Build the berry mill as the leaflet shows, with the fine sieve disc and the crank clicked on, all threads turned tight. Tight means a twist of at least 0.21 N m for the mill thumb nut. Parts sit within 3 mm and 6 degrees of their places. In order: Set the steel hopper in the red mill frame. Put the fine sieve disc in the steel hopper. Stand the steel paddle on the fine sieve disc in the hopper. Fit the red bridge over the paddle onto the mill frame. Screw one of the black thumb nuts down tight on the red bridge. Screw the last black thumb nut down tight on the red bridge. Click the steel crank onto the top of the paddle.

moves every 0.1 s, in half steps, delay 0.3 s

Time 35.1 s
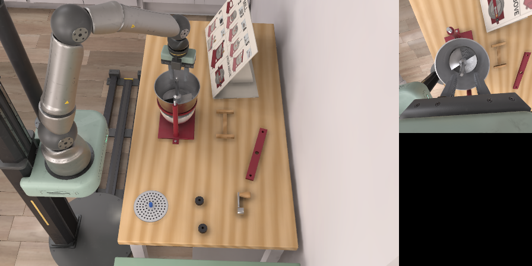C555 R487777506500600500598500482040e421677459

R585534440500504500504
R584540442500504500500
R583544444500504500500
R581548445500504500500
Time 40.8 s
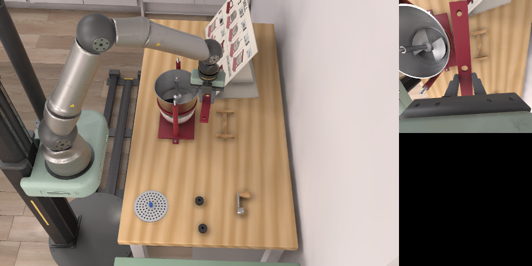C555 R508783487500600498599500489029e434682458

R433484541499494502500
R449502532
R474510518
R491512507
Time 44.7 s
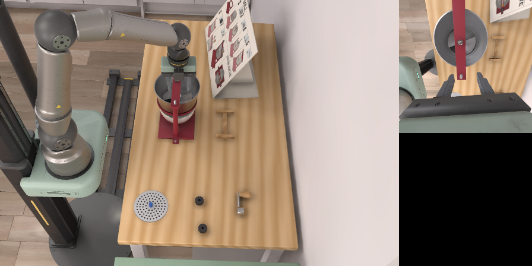C555 R487771485500600499600500506052e414674450

R520538403500484500500
R519540405500484500500
R522542403500486500500
R521544405500486500500
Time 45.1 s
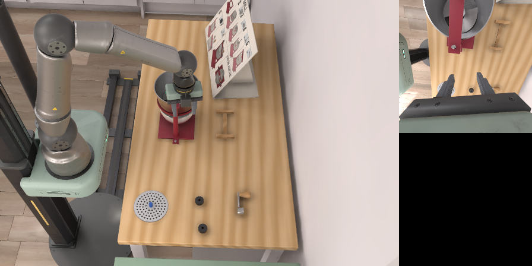C555 R491778464500600500598500518052e414674446

R520546407498484499500e541512492
R518546408498484499500
R518548408500484500500
R520548407500484500500
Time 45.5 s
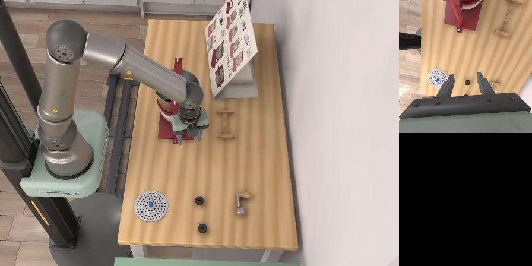C555 R496787442500600501596500529052e421676443

R520550409498484499500
R519552411498484499500
R520552409501484498500
R519554411501484498500
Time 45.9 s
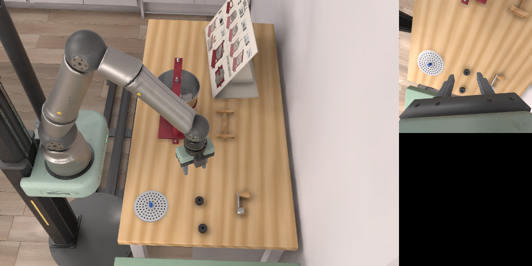C555 R500798422499600500591501541052e432680439

R516556414500484500500
R517558421500488500500e549542455
R516556431498490499500
R510544450498492499500
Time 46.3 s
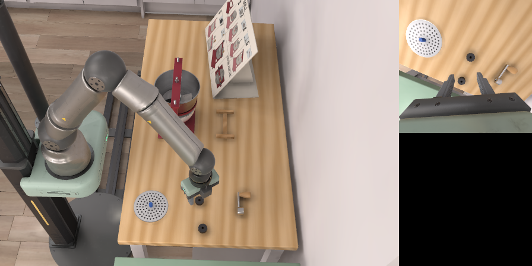C555 R504810402500600500585500552052e444687429

R505530470
R503516486
hold
hold
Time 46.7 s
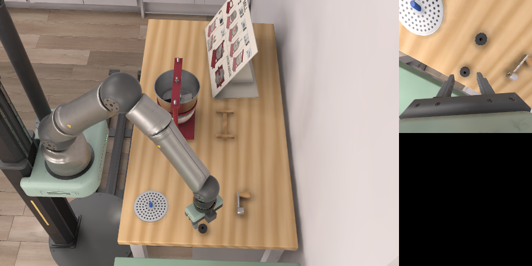C555 R507821388499600500581500558052e454695419

hold
R499508502
R499518502500498500497
R500530500500496500500
R500538500500496500496e511518476
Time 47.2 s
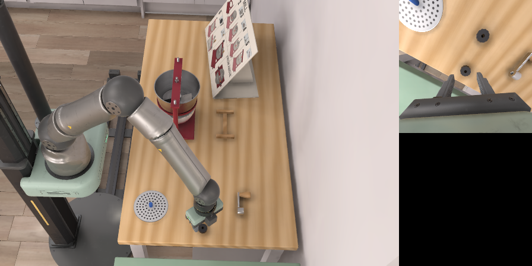C555 R507822388500600500581500558052e455697418

R500538500
R500530500
R499520502
R500510500
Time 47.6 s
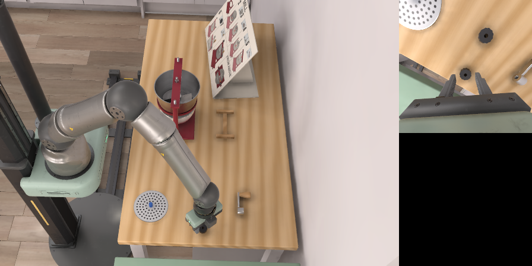C555 R507829388500600500580500560045e457700415

hold
R500500500500498500497
R500500500500498500477
hold
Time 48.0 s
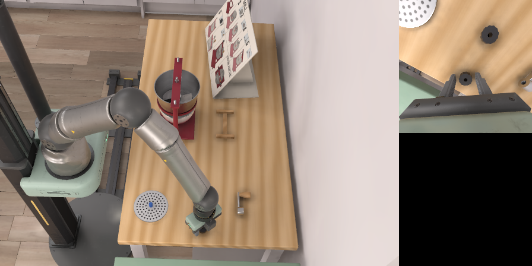C555 R507833388500600500580500560045e459702413

hold
hold
R500500500500500500492
hold
hold
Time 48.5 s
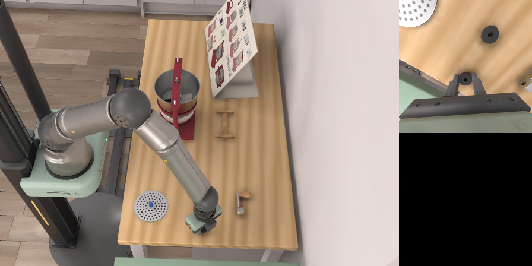C555 R507833388500600500580500561029e459703413

R499494502
R498484506
R495466518500498500500
R492450531500494500500
R485440550500488500500
R481436566500482500500
R479438578500480500500
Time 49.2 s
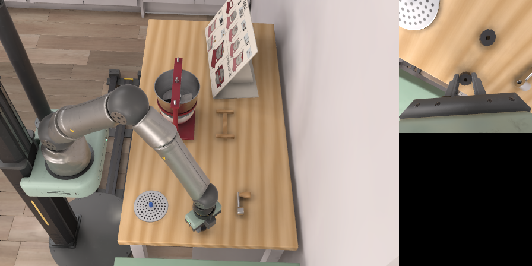C555 R507829389500600500579500561029e457700415

R479440582502478501500
R479442584502478501500
R479444584499478502500
R479446584499478502500
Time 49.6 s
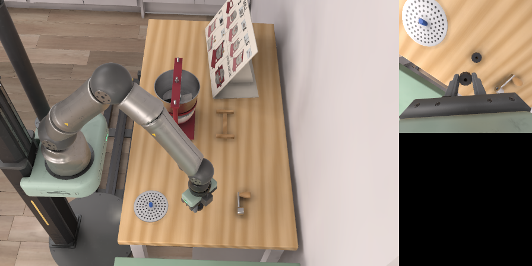C555 R503816403500600500571500570029e447689424

R479446584502476501500
R477446583502476501500
R478448586500478500500
R479448588500478500500
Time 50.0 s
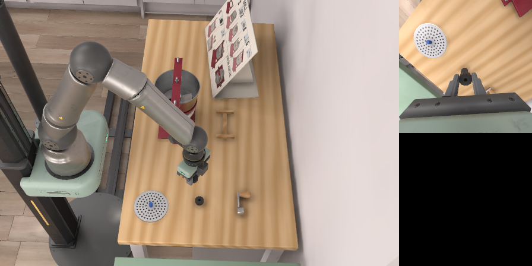C555 R498803422500600499558501581029e435681432

R477448588502478501500
R476450585502478501500
R478452586499478502500
R477452588499478502500
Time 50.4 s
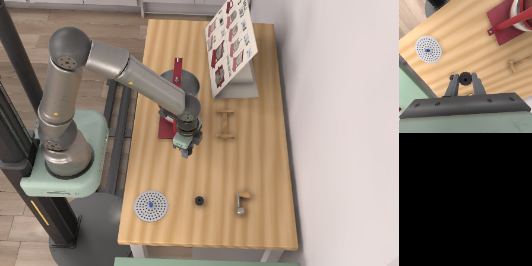C555 R493791441500600500543500591029e423676438

R477454590500478500500
R477458590502478501500
R478468586502480501500
R483486573500486500500
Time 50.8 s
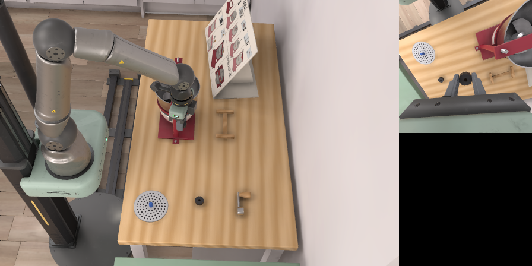C555 R488780460500600499526501596029e414674442

R486502554500492500500
R493512529
R498514512
hold
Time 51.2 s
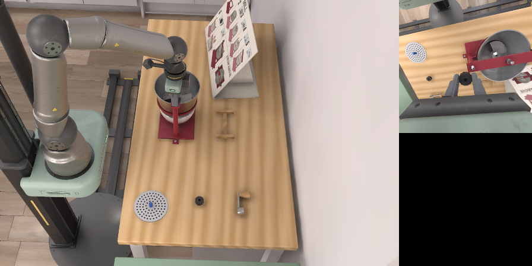C555 R483773479500600499512501599029e411673444

R500504500
hold
hold
R501502498
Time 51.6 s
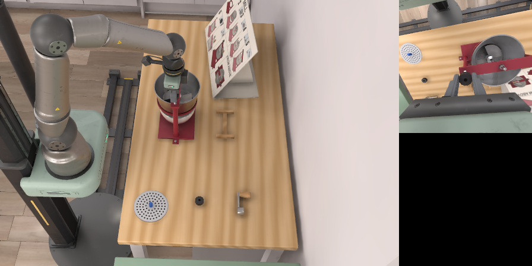C555 R482776483500600500511500599029e412673445

R501506498
R501512498
R501514498
R500514500
R500516500
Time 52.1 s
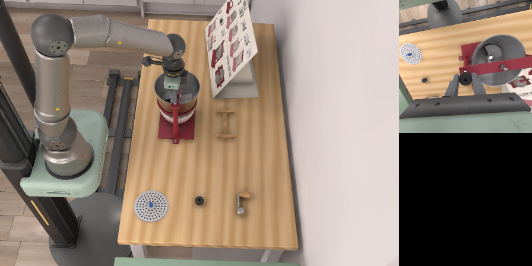C555 R482776483500600500511500599029e413674445

R500516500
R500512500
R500510500
hold
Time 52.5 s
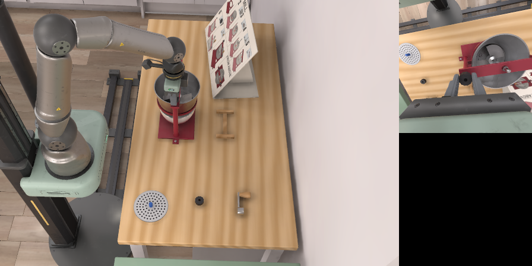C555 R482780483500600500511500599029e415674446

R501502498
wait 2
R501502498500546500500
R501502498500592500500
R501502498500608500500
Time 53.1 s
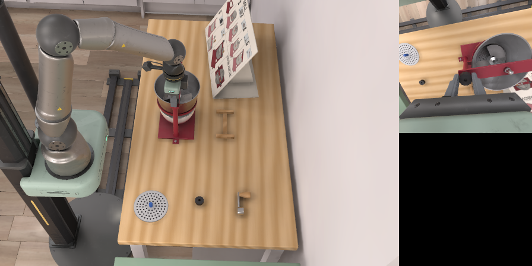C555 R482782483500600500511500599029e416674446

R501502498500610500500
R501502498500610500500
R501502498500610500500
R501502498500610500500
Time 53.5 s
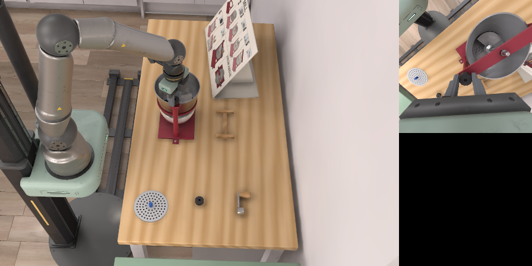C555 R482782483500600500561500579029e416674446

R499502497500612500500
R499502497500612500500
R499502497500610500500
R499502497500610500500
